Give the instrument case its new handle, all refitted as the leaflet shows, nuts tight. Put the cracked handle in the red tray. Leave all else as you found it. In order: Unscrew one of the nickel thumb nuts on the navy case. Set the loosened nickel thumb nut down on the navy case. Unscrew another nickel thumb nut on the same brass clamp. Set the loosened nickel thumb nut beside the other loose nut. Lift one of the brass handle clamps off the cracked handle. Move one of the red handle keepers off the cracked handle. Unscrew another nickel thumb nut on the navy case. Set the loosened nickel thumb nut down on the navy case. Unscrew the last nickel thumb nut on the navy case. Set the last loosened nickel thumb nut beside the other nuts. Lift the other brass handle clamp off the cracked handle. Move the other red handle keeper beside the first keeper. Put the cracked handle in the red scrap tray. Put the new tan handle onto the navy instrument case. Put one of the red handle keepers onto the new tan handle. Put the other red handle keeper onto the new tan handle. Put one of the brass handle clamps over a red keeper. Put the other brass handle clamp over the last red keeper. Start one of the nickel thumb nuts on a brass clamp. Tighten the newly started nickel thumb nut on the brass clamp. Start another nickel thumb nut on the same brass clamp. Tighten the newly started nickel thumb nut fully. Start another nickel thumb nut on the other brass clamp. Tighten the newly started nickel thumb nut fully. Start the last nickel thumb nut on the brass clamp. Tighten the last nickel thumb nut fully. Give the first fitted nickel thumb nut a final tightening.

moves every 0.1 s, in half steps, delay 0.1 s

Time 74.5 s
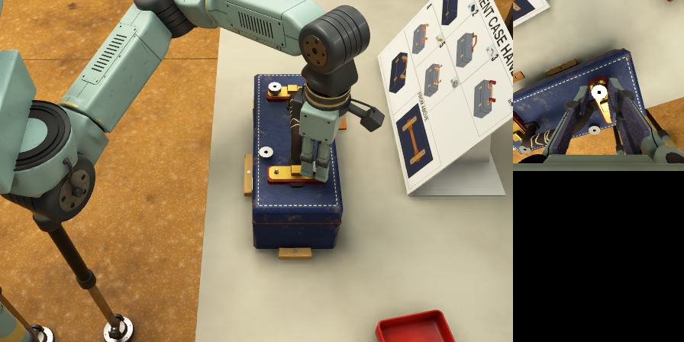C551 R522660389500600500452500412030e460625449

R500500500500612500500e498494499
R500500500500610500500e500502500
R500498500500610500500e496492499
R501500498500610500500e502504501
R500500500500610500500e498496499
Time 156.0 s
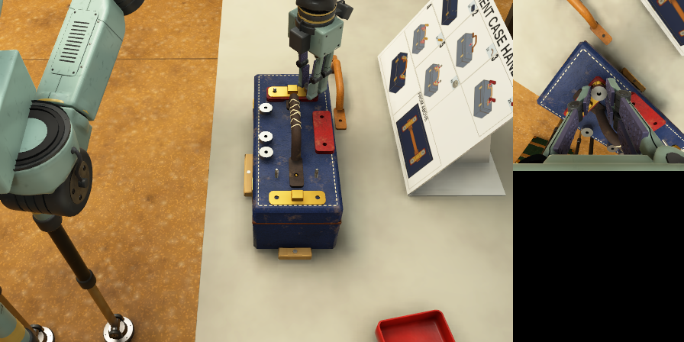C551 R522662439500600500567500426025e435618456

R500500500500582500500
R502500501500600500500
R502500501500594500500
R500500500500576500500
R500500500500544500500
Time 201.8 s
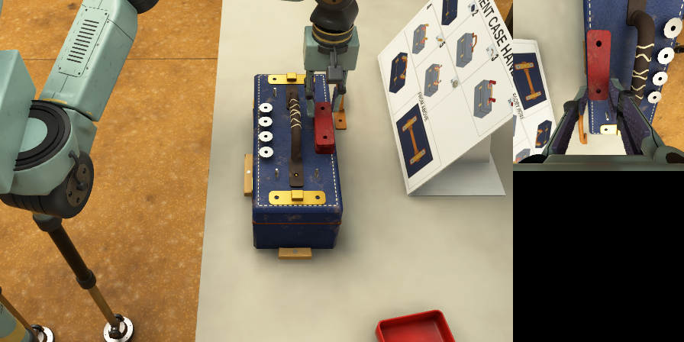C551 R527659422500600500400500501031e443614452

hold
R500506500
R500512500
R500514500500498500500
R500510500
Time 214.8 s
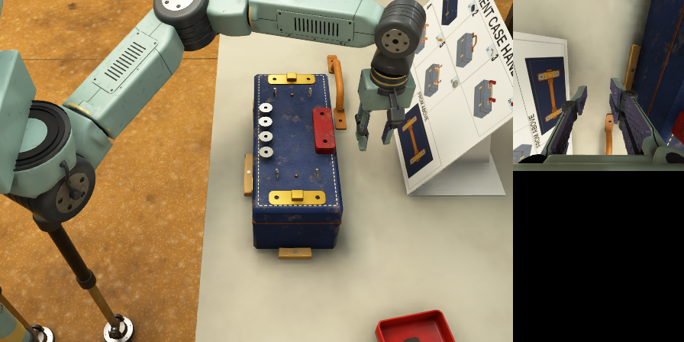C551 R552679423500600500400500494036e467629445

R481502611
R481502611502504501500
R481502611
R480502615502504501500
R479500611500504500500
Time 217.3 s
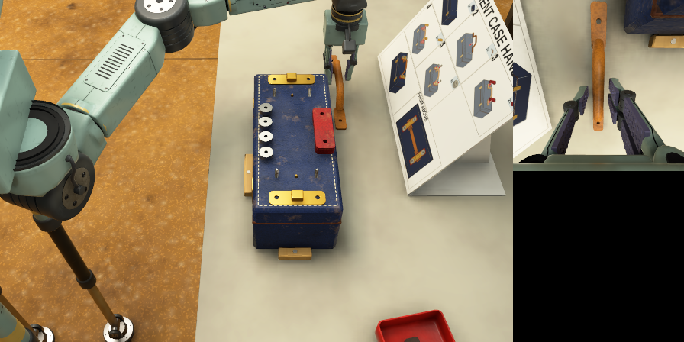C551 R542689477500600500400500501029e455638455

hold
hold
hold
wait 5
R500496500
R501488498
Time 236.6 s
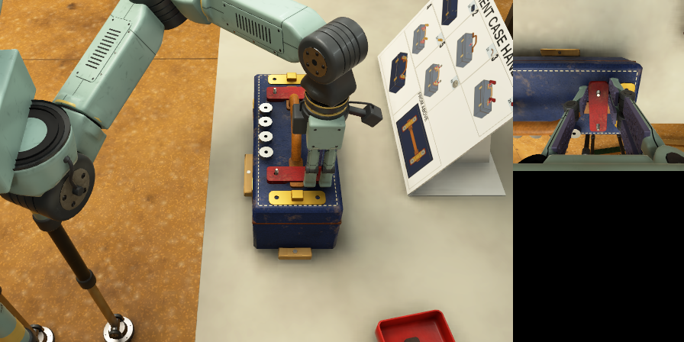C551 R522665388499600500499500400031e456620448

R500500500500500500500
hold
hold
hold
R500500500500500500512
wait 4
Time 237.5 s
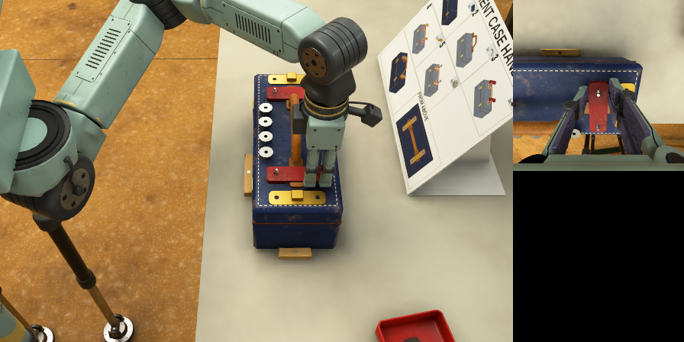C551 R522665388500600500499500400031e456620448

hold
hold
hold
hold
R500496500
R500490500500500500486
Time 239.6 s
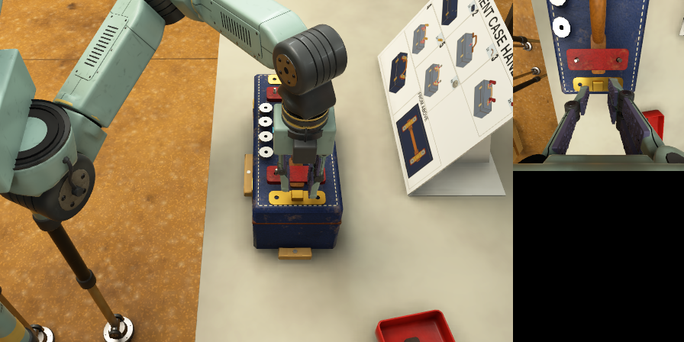C551 R513659377500600500600500499029e457615445

hold
hold
R500508500
R500516500
R500524500
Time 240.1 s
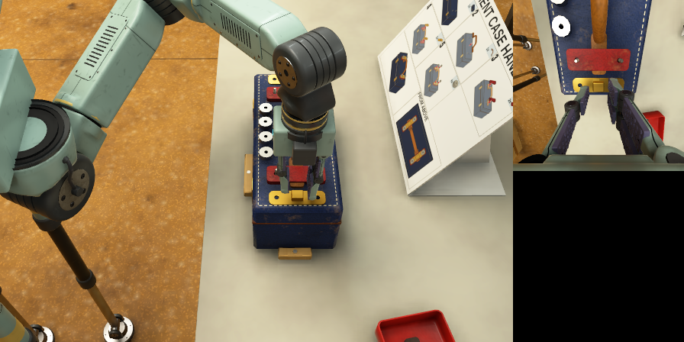C551 R513660377500600500600500499029e457615446

R500526500
R500520500
R502510501
hold
R500500500
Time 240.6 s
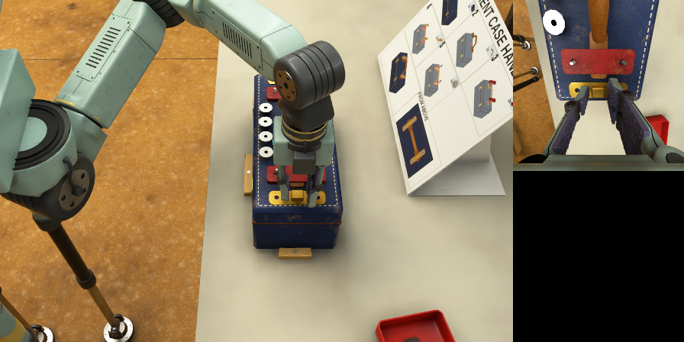C551 R513665377500600500600500499029e457617446

R500500500500500500483
hold
R500500500
hold
hold
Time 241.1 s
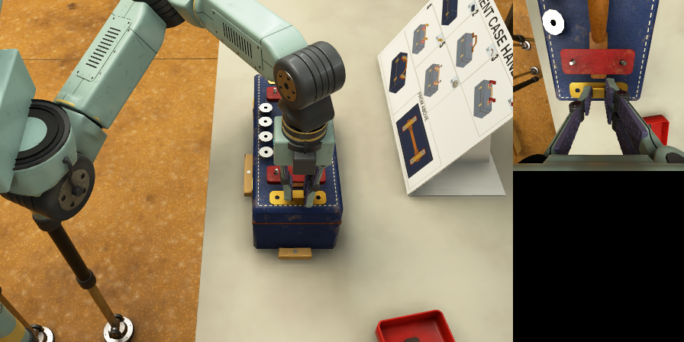C551 R513665377500600500600500499020e458617446

hold
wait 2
R500496500
R499490502
R499478510
R500468521
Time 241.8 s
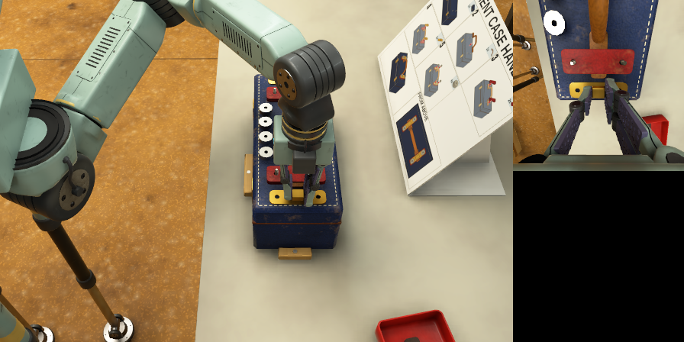C551 R513664377500600500600500499019e457617446

R501470538
R500480548
R499492544
R501496532
hold
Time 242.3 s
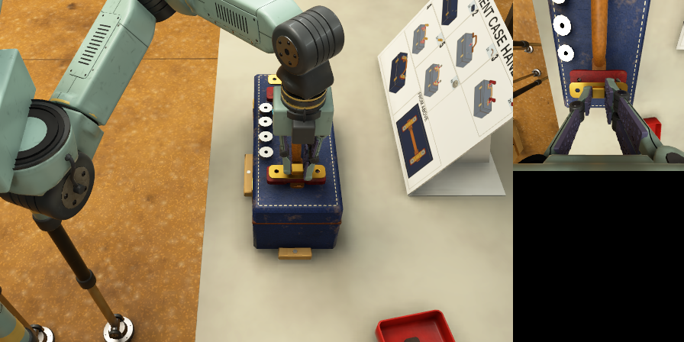C551 R513658387500600500600500499019e451617450

R501498504
hold
hold
hold
R500504500
R500510500
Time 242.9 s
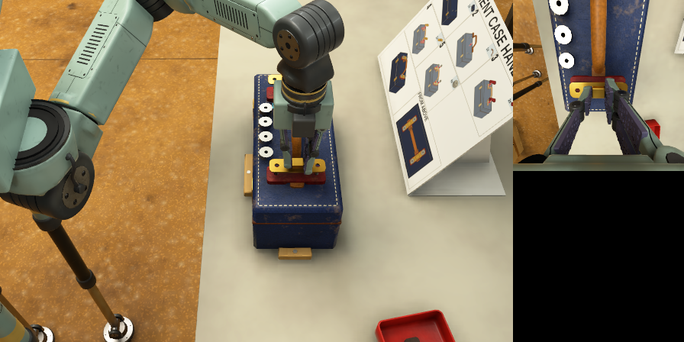C551 R513658389500600500600500499019e451617450

R500512500
R500512500e501512504
R500512500
R500512500
R498510499
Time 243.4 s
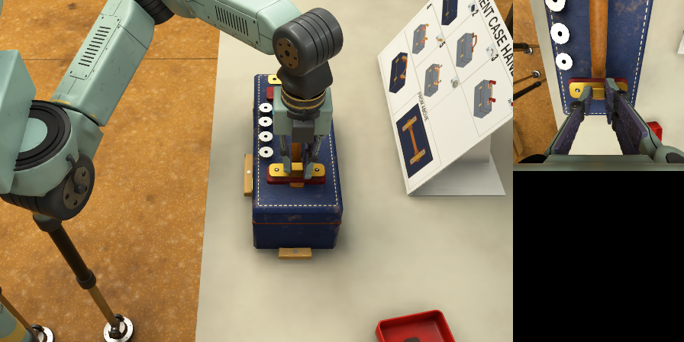C551 R513661389500600500600500499019e451619451

R498510499
hold
hold
R500500500
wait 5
R500500500500500500510
hold
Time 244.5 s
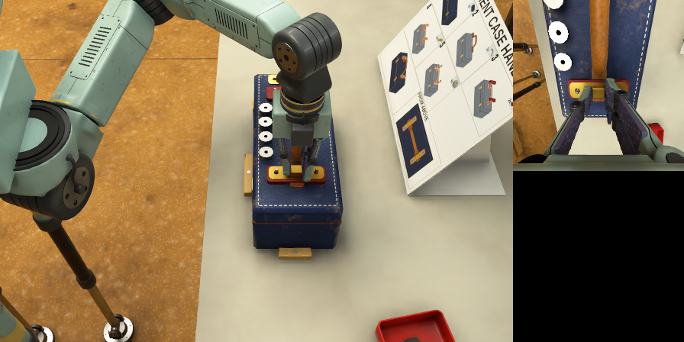C551 R513663389500600500600500499019e451619451

hold
hold
R501494498
R501484498
R500468506
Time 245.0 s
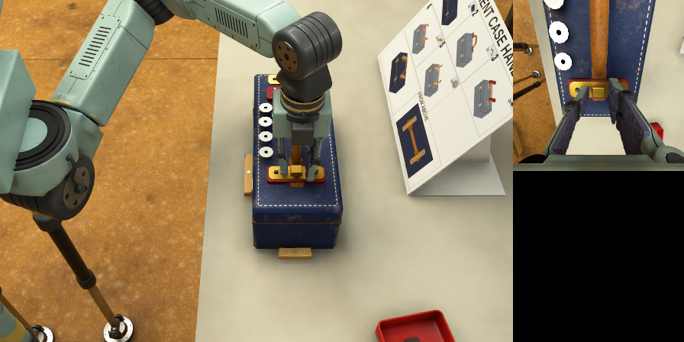C551 R513662388500600500600500499030e451619451

R500450521
R500448548
R502460576
R502478599500498500500
R501492613e456526528
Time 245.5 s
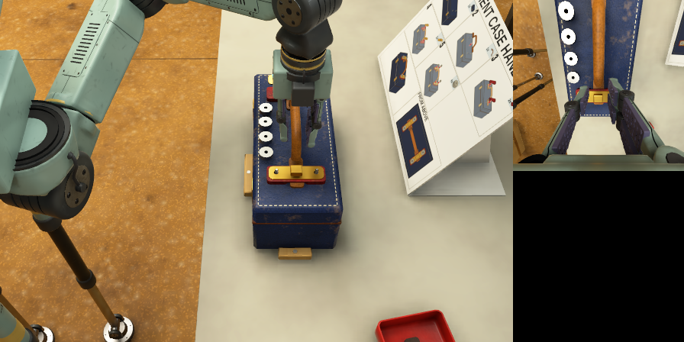C551 R514651401500600500600500499030e446616452

R500498617
R502500620e452510519
R502500620e451490510
R502502618e462496507
R501512607
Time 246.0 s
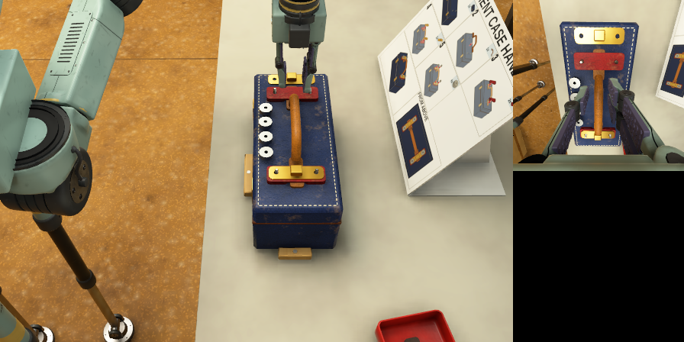C551 R514650432500600500600500500030e434620457

R501528592
R502538563
R501540532
R501530511
R501514502
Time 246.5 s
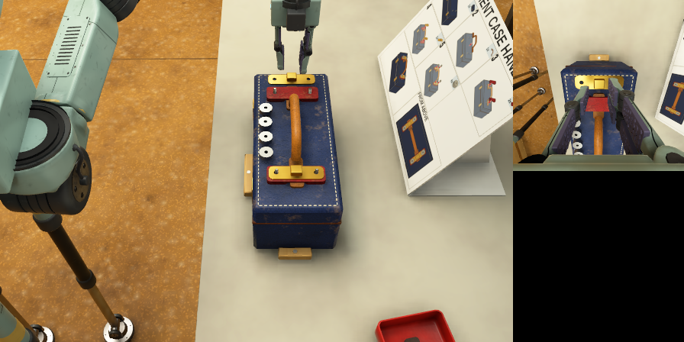C551 R514658450500600500600500500030e429625460

hold
hold
R501508498
R502518499e496494499
R502524501e488490498
R500524500e490492499
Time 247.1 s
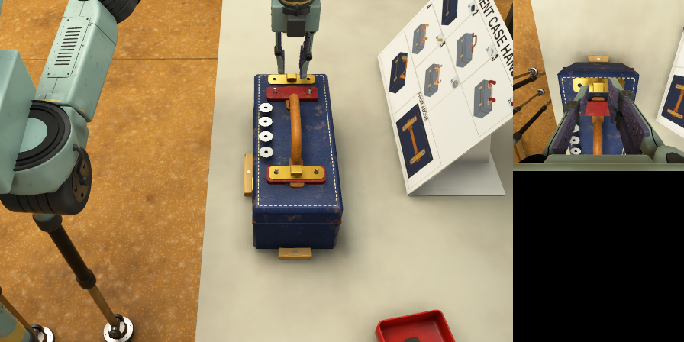C551 R514661450500600500600500500030e428625461

R500518500e494498500
R500510500
R500504500
hold
R500500500500500500483
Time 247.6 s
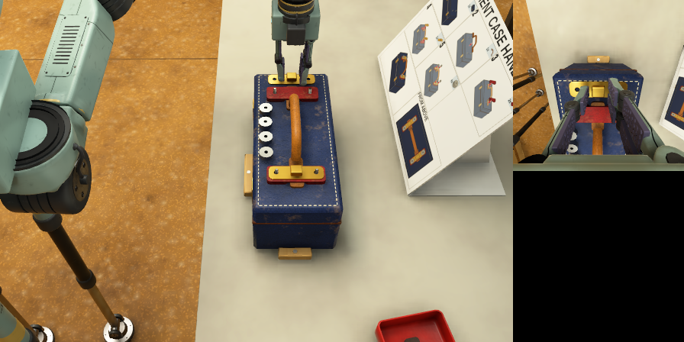C551 R514665450500600500600500500030e427624460

hold
R500500500
hold
hold
hold
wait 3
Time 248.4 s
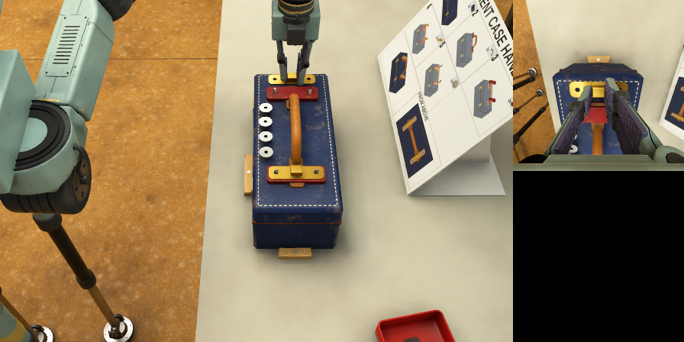C551 R514665450500600500600500500020e427624460

hold
R500496500
R501490498
R498478491
R499470481
R499470462
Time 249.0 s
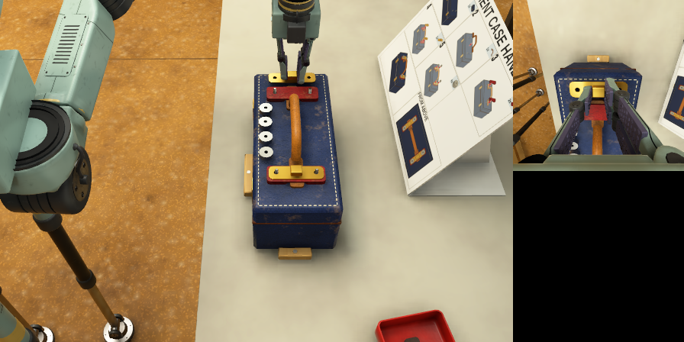C551 R514663449500600500600500500019e427623460

R499480448
R499490454
R499494468
R499498483
hold
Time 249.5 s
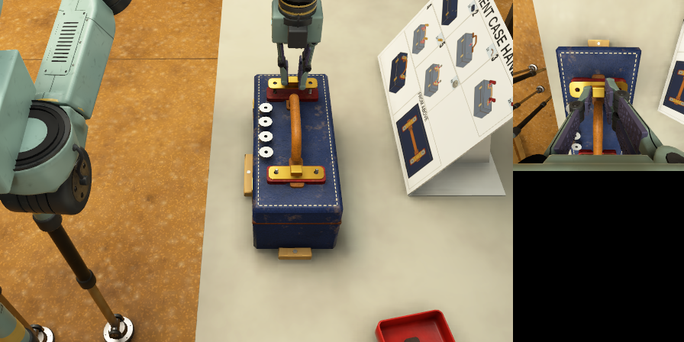C551 R514658439500600501600500500019e429620458

R500500500
hold
hold
R500504500
R499508502
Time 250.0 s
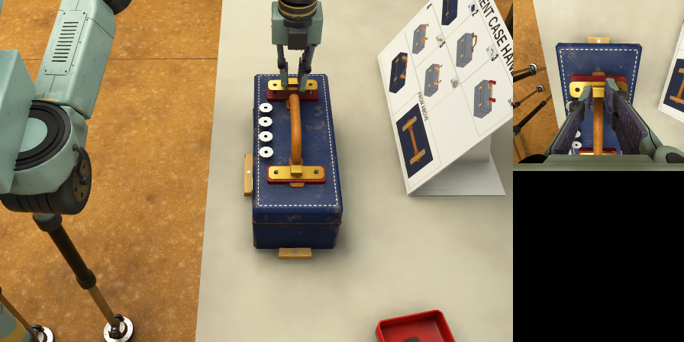C551 R514658438500600500600500500019e429620458

R499510502
R500510500
R500512500
R500512500
R500510500
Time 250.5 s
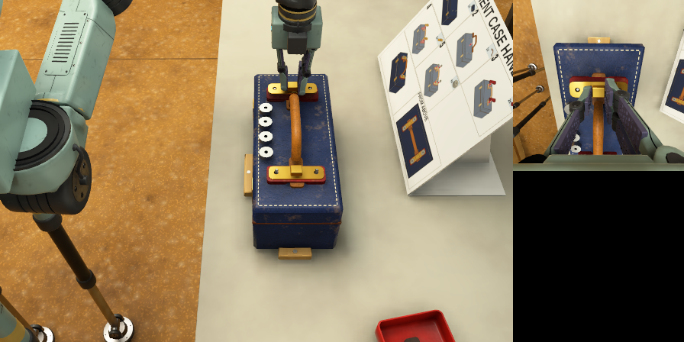C551 R514661438500600500600500500019e428621459

R500508500
R500506500
hold
hold
R500502500500500500510
hold
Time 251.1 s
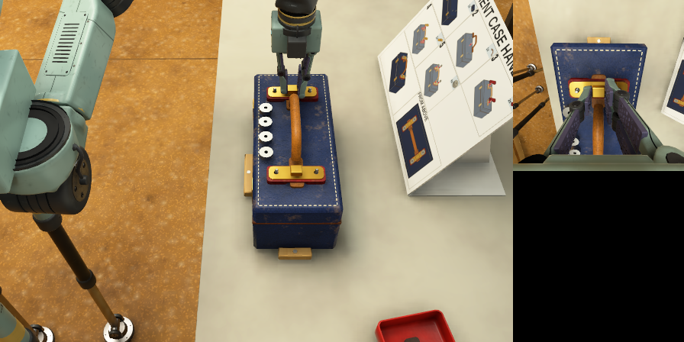C551 R514663438500600500600500500019e428621459

hold
hold
hold
hold
R500494500
R500484500
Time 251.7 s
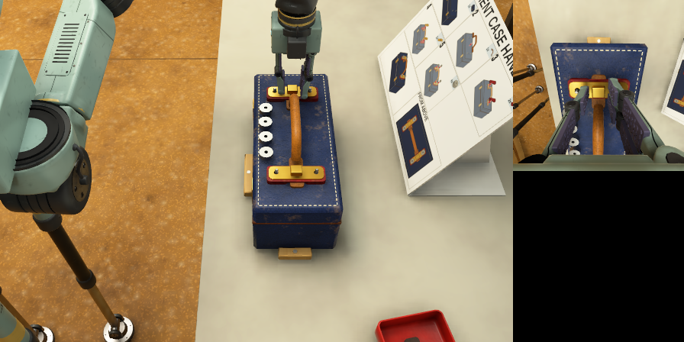C551 R514663438500600500600500500030e428622459

R497464497500500500503
R492442491
R477440480
R457458464e475488499
R446490457e470512510
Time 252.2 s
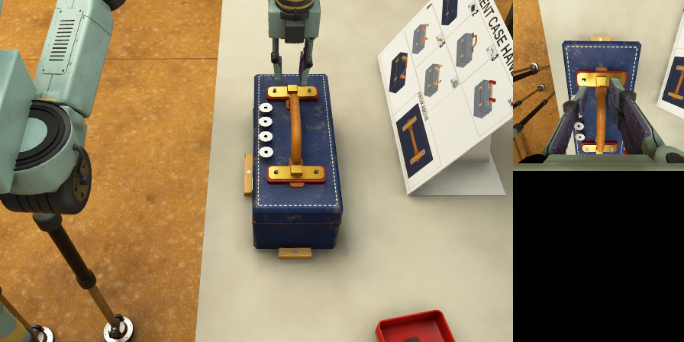C551 R511652436500600500600500500033e427616457

R450524458
R464544468
R480544484
R493530496
hold
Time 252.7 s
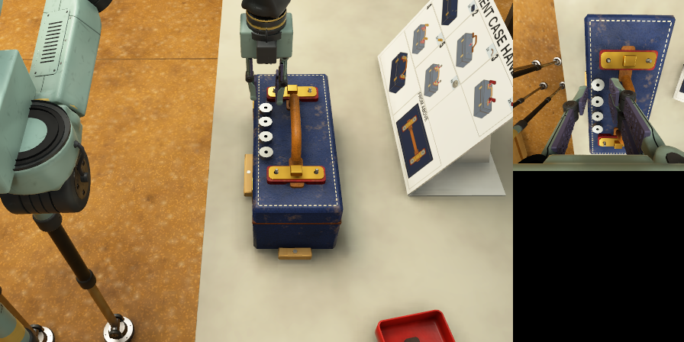C551 R501657427500600501600500500033e420620460

hold
R500500500
hold
R500506500
R499512502
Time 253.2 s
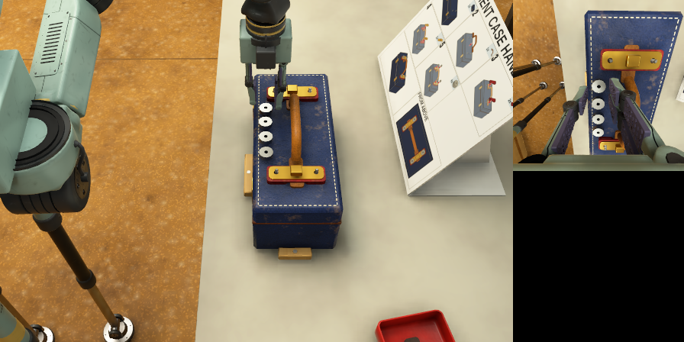C551 R501659427500600500600500500033e420621460

R499518502
R499522502
R500520500
R500512500
R500506500
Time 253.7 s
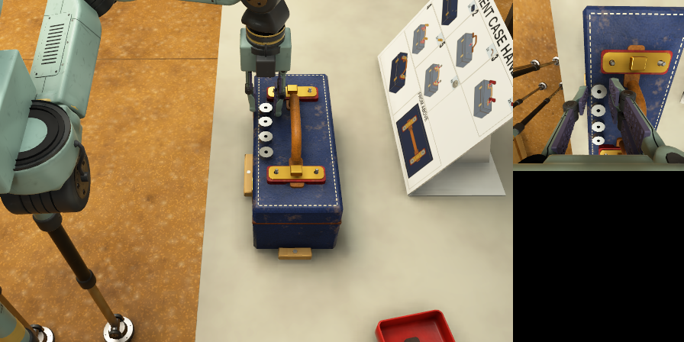C551 R500664427500600500600500500033e419623461

hold
hold
R500500500500500500484
hold
hold
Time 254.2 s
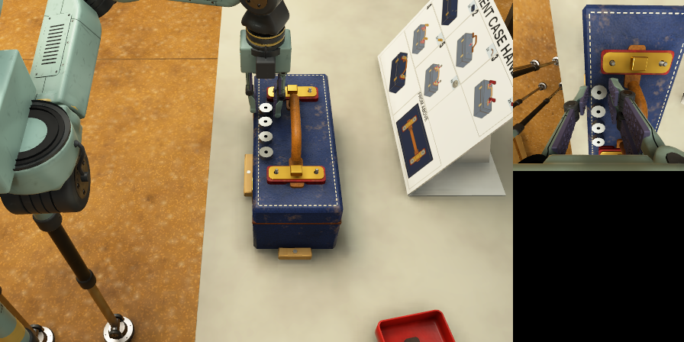C551 R500664427500600500600500500028e419623461

hold
hold
hold
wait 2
R500496500
R500488500
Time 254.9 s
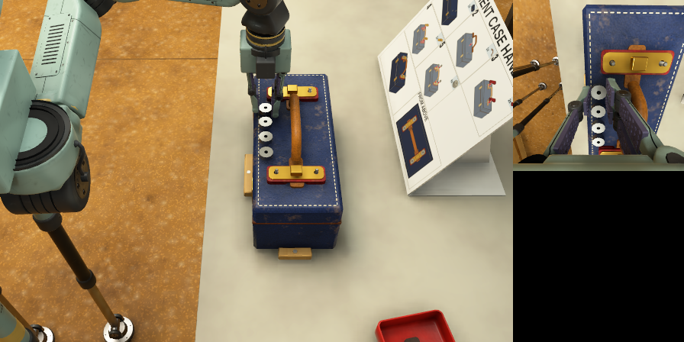C551 R500664427500600500600500500022e419623461

R501468502500494500500
R504452507500482500500
R506448514500458500500e500466485
R510456524500434500500e505482491
R514474531500412500500e507496498
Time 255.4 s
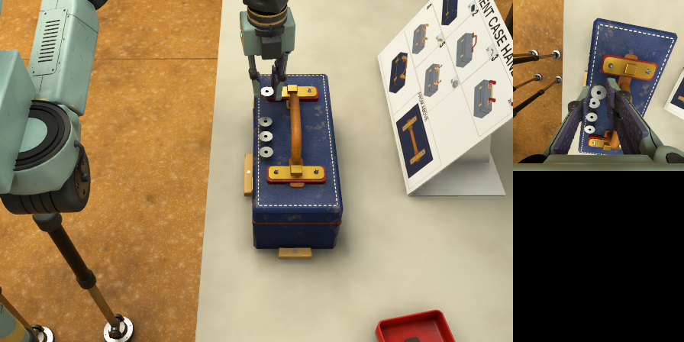C551 R501654430500600500598500522022e419618459

R517490534500400500500e506500500
R515506534500404500500e502500501
R510516528500420500500e501506502
R507524519500448500500e500514506
R504530507500476500500e496516507
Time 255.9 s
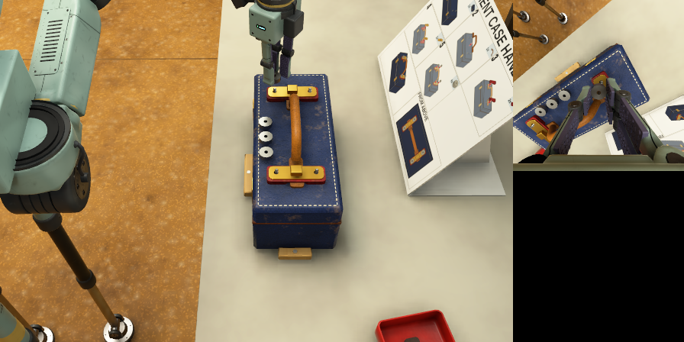C551 R505654438500600500552501585022e421618458

R502520501502492501500e497508503
hold
hold
hold
R500500500
R499504502
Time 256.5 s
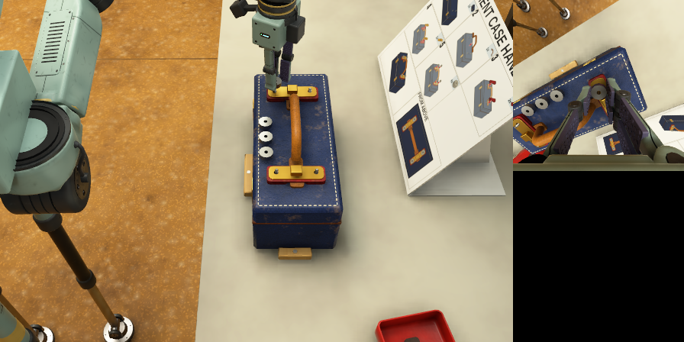C551 R505658438500600500547500588022e421620459

R499510502
R500512500
R500512500
R500510500
R500506500
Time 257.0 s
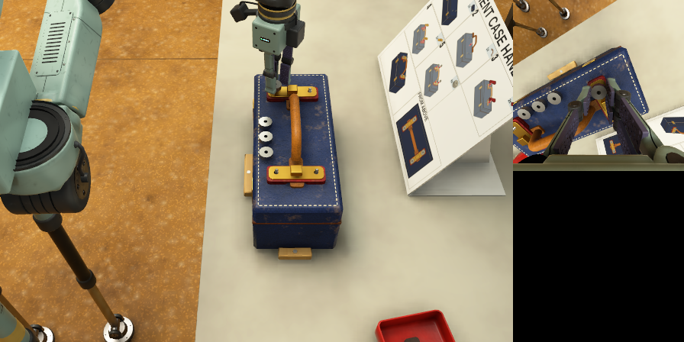C551 R505660439499600500547500588022e420621460

hold
hold
R500502500500534500500
R500502500500568500500e498502501
R499502502498594499500
R499502502500606500500
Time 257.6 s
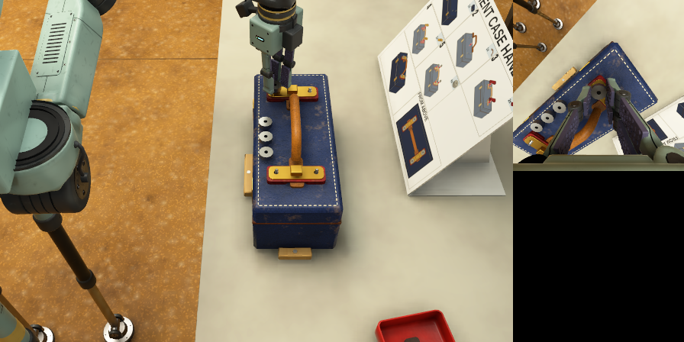C551 R505660439500600500572500569022e421622460

R499502502500612500500e505516506
R500502500500610500500e499504502
R499504502500612500500e494498500
R499504502500612500500e498502501
R499504502500614500500e498500499
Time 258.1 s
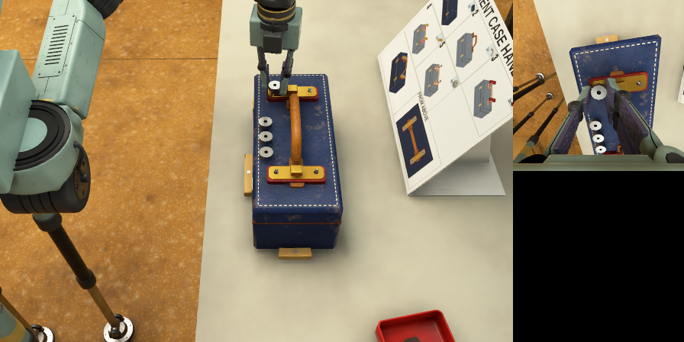C551 R505660439500600500597500474022e421624461

R499504502500612500500e500502500
R500504500500610500500e498498499
R500504500500612500500e499504502
R499504502500610500500e500500500
R499504502500612500500e500502500
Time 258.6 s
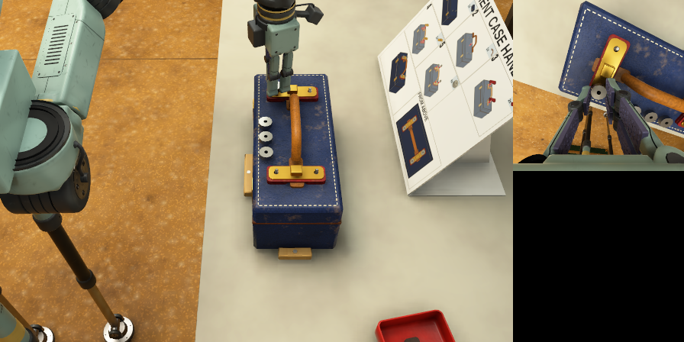C551 R505660439500600500528500404022e421624461

R500504500500614500500e503508503
R500504500500612500500e502502501
R500504500500610500500e502502501
R500504500500610500500e500500500
R500504500500610500500e502502501
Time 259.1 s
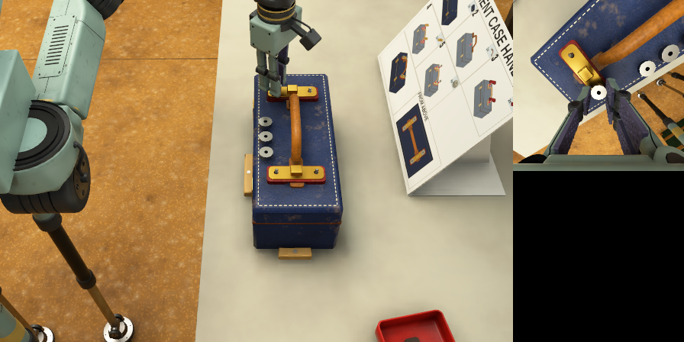C551 R505661439500600500432500427022e421625461

R500504500500614500500e501498498
R500504500500614500500e502502501
R500504500500612500500e500498500
R500504500502610501500e502502501
R500504500500610500500e498500499
